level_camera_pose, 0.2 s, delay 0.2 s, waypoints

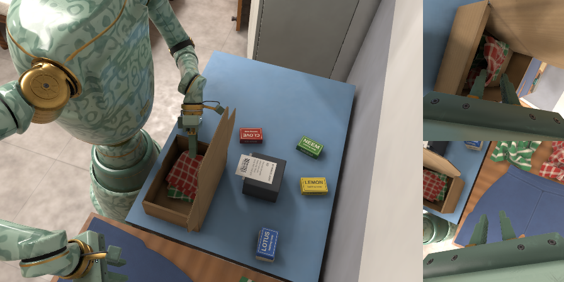R -193 801 213, 41 91 10, 25 -1 -97, 24. L -55 966 617, 1 71 -71, -8 -70 -71, 28. Base. Camera 1063, 0 83 56, 100 0 0
R452700303541591510525499403024 L486741404501571429492430429028 B500500500

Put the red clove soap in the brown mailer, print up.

L488736411496575433484434427028 B500499500
